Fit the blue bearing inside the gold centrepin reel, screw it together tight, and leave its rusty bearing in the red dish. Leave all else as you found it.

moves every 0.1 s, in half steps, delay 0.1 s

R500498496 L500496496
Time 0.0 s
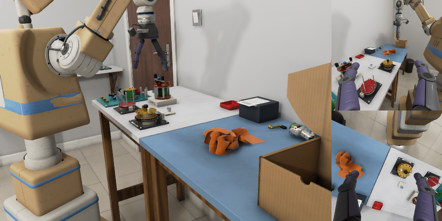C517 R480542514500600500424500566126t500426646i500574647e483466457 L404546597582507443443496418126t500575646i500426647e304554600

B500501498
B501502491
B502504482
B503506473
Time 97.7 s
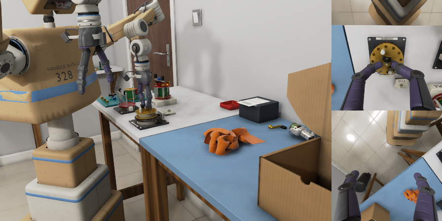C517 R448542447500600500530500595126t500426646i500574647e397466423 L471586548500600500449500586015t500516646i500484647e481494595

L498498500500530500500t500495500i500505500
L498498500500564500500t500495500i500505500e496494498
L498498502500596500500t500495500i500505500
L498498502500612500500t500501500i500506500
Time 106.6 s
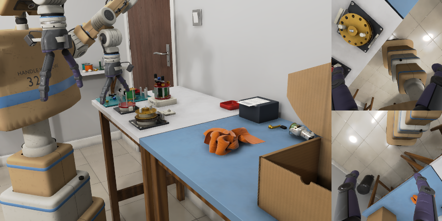C517 R429542434500600500530500595126t500426646i500574647e378466410 L442576531499600501467501406126t500601626i500398629e453479580

L415566442501492508500
L418580450501492510500
L427594463503496512500e511578409
L438608474502500516500e510592423
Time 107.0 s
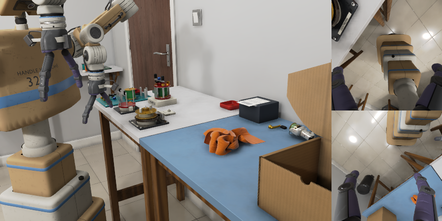C517 R429542434500600500530500595126t500426646i500574647e378466410 L426591520493600503472501404126t500601626i500398629e455488558

L447614483502502516500
L453616489502502516500
L454616496502502516500
L456616500503502514500e500624478
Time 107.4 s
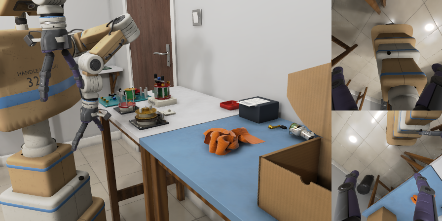C517 R429542434500600500530500595126t500426646i500574647e378466410 L415615516481598506471501404126t500601626i500398629e456509544

L457612504501502510500e498638498
L463600508499500506500e493638513
L469580509500500502500e488610517
L479554508500500502500e488574515
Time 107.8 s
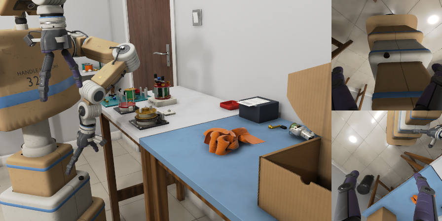C517 R429542434500600500530500595126t500426646i500574647e378466410 L407637516474596508470500405126t500601626i500398629e456536542

L485532505e491548511
hold
hold
hold
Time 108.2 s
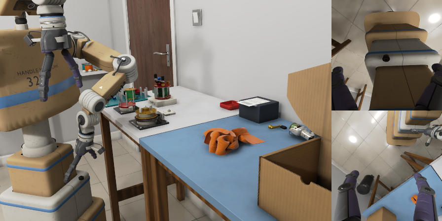C517 R429542434500600500530500595126t500426646i500574647e378466410 L404643517473596508470500405126t500601626i500398629e453547544

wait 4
L498502504500500502500
L498508504501500506500
L496516504505500513500
L496520504506500517500
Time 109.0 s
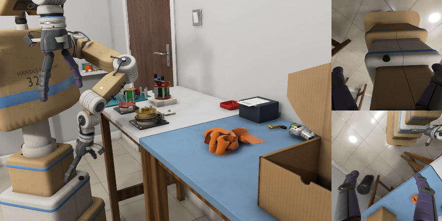C517 R429542434500600500530500595126t500426646i500574647e378466410 L404644517472596509470500405126t500601626i500398629e454548544

L495524506506500521500
L495524506506498521500
L496518504505498515500
L496510504501500508500
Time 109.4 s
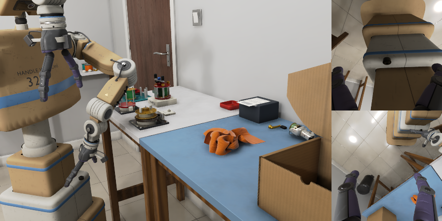C517 R429542434500600500530500595126t500426646i500574647e378466410 L403649518459590513470500405126t500601626i500398629e452552546

L498504502500500504500
L498500502500500502500
hold
hold
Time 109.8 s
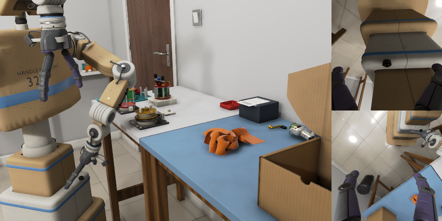C517 R429542434500600500530500595126t500426646i500574647e378466410 L402651518455588514470500405126t500601626i500398629e452554546

L500498502
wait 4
L502498500t500488510i500513508
L504498498
Lt500488510
Lt500488509i500509506
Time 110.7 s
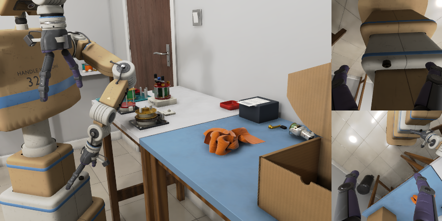C517 R429542434500600500530500595126t500426646i500574647e378466410 L403651517455588514470500405126t500591635i500408636e452554546

Lt500489508i500514509
Lt500488507i500514508
Lt500489505i500514507
Lt500491502i500512503
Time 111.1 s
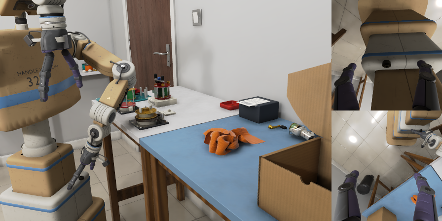C517 R429542434500600500530500595126t500426646i500574647e378466410 L403651517455588514470500405126t500578644i500422644e452554546

Lt500493501
Lt500494501
Lt500502500i500506502
Lt500491505i500519504
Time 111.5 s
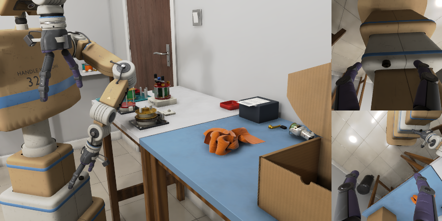C517 R429542434500600500530500595126t500426646i500574647e378466410 L403651517455588514470499405123t500572645i500432646e452554546

Lt500497501i500502501
Lt500488503i500512502
Lt500481503i500520501
Lt500498499i500491497
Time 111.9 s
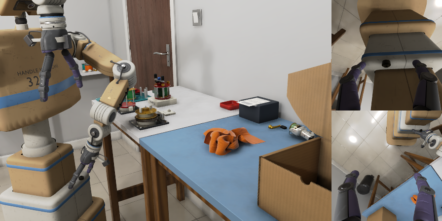C517 R429542434500600500530500595126t500426646i500574647e378466410 L403651517455588513470499405109t500569647i500443649e452554546

Li500484496
Lt500505497i500479495
Li500491498
Lt500503499i500498500
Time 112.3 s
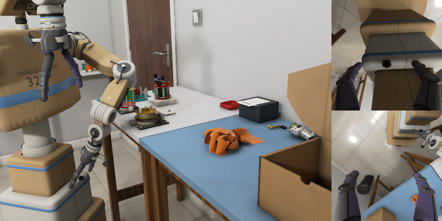C517 R429542434500600500530500595126t500426646i500574647e378466410 L403651517455588513470499405120t500568645i500432646e452554546

hold
Lt500501500
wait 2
Lt500499501
hold
Lt500492501i500506500
Lt500487501i500512500
